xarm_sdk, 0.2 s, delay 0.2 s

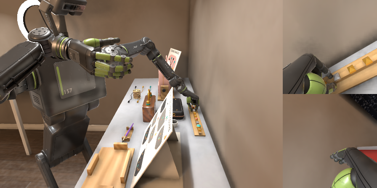R 411 -19 509, 45 89 -2, 82 -43 -38, 96, tips 15 -12 123, 21 106 124, 4 106 125, -13 107 122, -28 104 102. L 263 683 25, 9 -3 -100, -78 -63 -5, 0, tips 16 -38 125, 16 -61 125, 6 -45 64, -10 -42 58, -21 -41 52. Base. Camera 808 -366 577, -65 68 -35, 73 68 -5
right.set_servo_cartesian([411.2, -19.4, 508.6, -92.4, -67.6, -24.8])
right.set_gripper_position(850)
right.move_thumb(14.9, -12.0, 123.1)
right.move_index(21.1, 105.6, 124.2)
right.move_middle(3.9, 106.3, 125.3)
right.move_ring(-12.5, 106.7, 121.6)
right.move_little(-28.2, 104.4, 102.2)
left.set_servo_cartesian([263.2, 682.9, 25.0, -176.9, -4.6, -51.4])
left.set_gripper_position(0)
left.move_thumb(15.7, -37.9, 124.6)
left.move_index(15.9, -60.7, 125.4)
left.move_middle(6.2, -44.8, 64.4)
left.move_ring(-9.8, -42.3, 57.6)
left.move_little(-21.4, -41.4, 52.1)
base.move(0.0, 0.0, 0.0)

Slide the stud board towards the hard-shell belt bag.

right.set_servo_cartesian([411.5, -19.3, 508.6, -92.3, -67.6, -24.9])
left.set_servo_cartesian([263.6, 682.4, 24.4, -177.0, -4.6, -51.4])
left.set_gripper_position(32)
left.move_thumb(15.7, -34.6, 124.7)
left.move_index(15.6, -64.0, 125.5)
left.move_middle(6.1, -44.9, 64.7)
left.move_ring(-9.8, -42.4, 57.7)
left.move_little(-21.0, -40.6, 51.6)
base.move(-0.1, 0.0, 0.0)
